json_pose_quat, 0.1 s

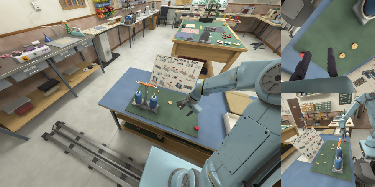R 431 98 155, -13 21 -97, 52 85 12, 43. Base. Head 23 48. Camera 13 215 676, 62 26 -74, 39 -92 0
{"arm": {"position": [0.431, 0.098, 0.155], "rotation": [0.090, -0.262, -0.957, -0.087], "gripper": 0.043}, "base": [0.000, 0.000, 0.000], "head": [0.404, 0.833]}

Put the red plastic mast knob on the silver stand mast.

{"arm": {"position": [0.423, 0.051, 0.125], "rotation": [0.057, -0.164, -0.983, -0.055]}}
